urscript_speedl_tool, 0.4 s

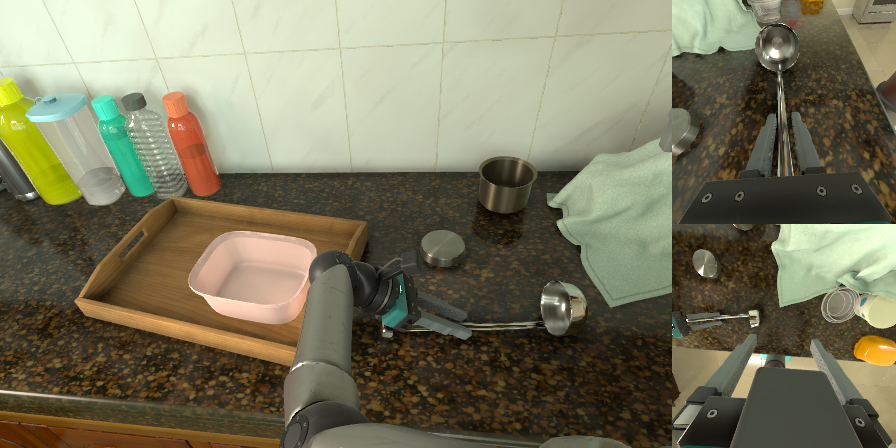R 399 294 430, 0 100 0, 99 0 -14, 80. L 136 586 409, 82 58 -1, -1 -1 -100, 22. Camera 609, -7 66 75, 99 10 0

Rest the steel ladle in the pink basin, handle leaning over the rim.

speedl(in_tool([0.000, 0.000, 0.000, 0.00, 0.00, 0.00]), a=5) # right
rq_move(0) # right
speedl(in_tool([-0.009, 0.000, 0.006, 0.00, 0.00, 0.00]), a=5) # left
rq_move(213) # left
